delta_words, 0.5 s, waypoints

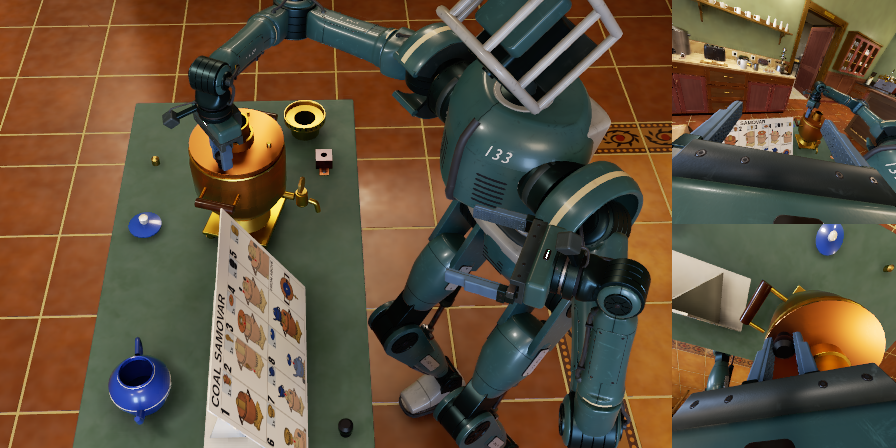R -222 1187 1173, 0 100 0, -56 0 83, 26. L 182 905 731, -91 7 41, 41 -3 91, 110. Base. Camera 1462, 0 76 65, 100 0 0

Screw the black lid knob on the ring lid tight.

R right 0 cw 65 tipleft 1 close 5 L right 0 B500500500
